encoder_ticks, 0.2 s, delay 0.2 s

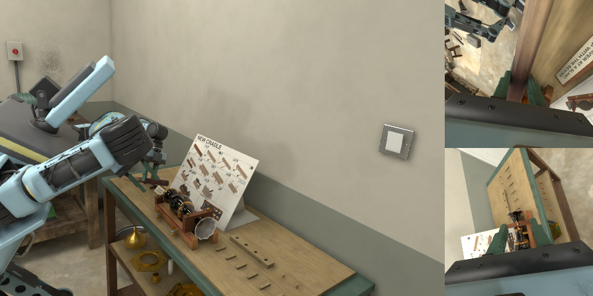R joints 153 17 -97 129 83 -108 11, 430 -100 1037, 64 -34 -69, -76 -20 -61, 45. L joints 108 57 -71 105 111 -90 -14, 461 228 908, -22 -41 -88, 84 38 -38, 32. Torso joints 352. Base. Camera 319 -1109 1487, 31 90 -30, 95 -30 7
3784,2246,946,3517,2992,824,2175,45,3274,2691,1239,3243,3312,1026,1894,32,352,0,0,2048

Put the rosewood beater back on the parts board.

3756,2319,984,3522,3068,792,2308,45,3245,2807,1215,3335,3156,1006,1799,0,352,0,0,2048
